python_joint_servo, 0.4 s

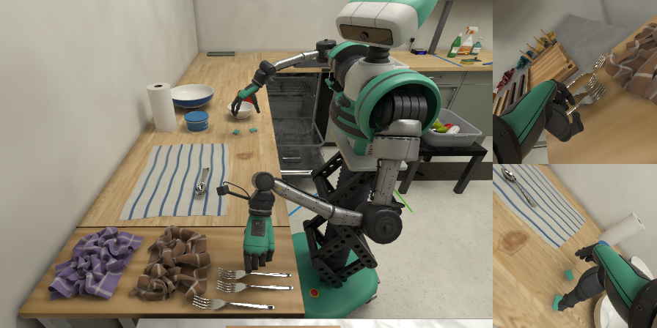R joints 87 92 -93 125 -107 49 -158, 422 -321 1041, -1 0 -100, 96 27 -1, 96, tips 15 -12 123, 21 106 124, 4 106 125, -13 107 122, -28 104 102. L joints 5 28 3 113 -9 -110 81, 401 432 944, 5 0 -100, -6 -100 0, 7, tips 18 -31 106, 18 -63 108, 6 -44 74, -10 -40 66, -22 -39 59. Torso joints 355. Base. Camera 397 856 1557, 2 -82 -57, -100 -2 -1
right.servo_j([1.516, 1.614, -1.621, 2.176, -1.875, 0.849, -2.750])
right.gripper.move(0.096)
right.move_thumb(0.015, -0.012, 0.123)
right.move_index(0.021, 0.106, 0.124)
right.move_middle(0.004, 0.106, 0.125)
right.move_ring(-0.013, 0.107, 0.122)
right.move_little(-0.028, 0.104, 0.102)
left.servo_j([0.082, 0.493, 0.056, 1.972, -0.157, -1.921, 1.406])
left.gripper.move(0.007)
left.move_thumb(0.018, -0.031, 0.106)
left.move_index(0.018, -0.063, 0.108)
left.move_middle(0.006, -0.044, 0.074)
left.move_ring(-0.010, -0.040, 0.066)
left.move_little(-0.022, -0.039, 0.059)
torso.move(0.355)
base.move(0.000, 0.000, 0.000)

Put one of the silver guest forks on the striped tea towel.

right.servo_j([1.516, 1.614, -1.621, 2.176, -1.876, 0.849, -2.750])
left.servo_j([0.055, 0.493, 0.109, 1.957, -0.161, -1.918, 1.427])
left.gripper.move(0.008)
left.move_index(0.018, -0.062, 0.108)
left.move_little(-0.021, -0.038, 0.059)
